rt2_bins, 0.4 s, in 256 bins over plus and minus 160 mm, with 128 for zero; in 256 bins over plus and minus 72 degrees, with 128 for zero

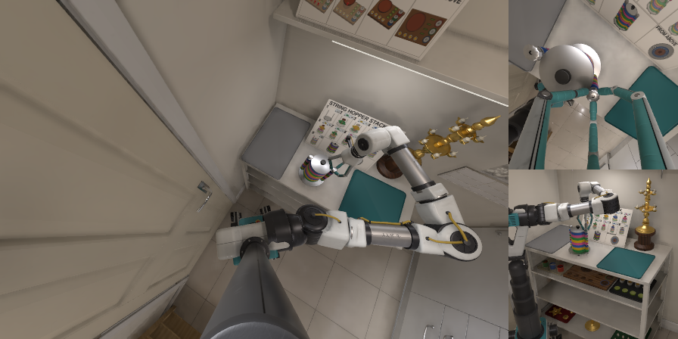R 263 -476 196, 0 1 -100, -57 -82 0, 20, tips 0 -17 199, 14 8 199, -14 9 199. Base. Camera 43 -20 1024, 33 -5 -94, -17 -99 -1

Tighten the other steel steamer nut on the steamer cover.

0 128 128 128 128 128 78 248 128 128 128 126 128 127 128 127 127 128 128 128
